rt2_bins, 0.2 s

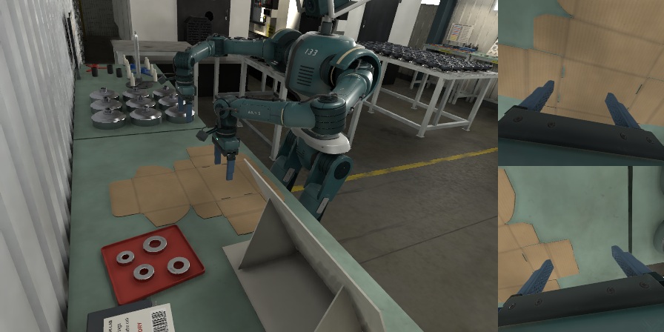R 497 -205 990, 1 1 -100, 0 -100 -1, 110. L 470 172 939, 0 1 -100, 0 -100 -1, 97. Base. Camera 810 992 1454, -41 -77 -49, -90 42 9

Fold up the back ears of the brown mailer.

0 128 128 128 128 128 128 0 127 129 97 127 128 128 93 128 128 128
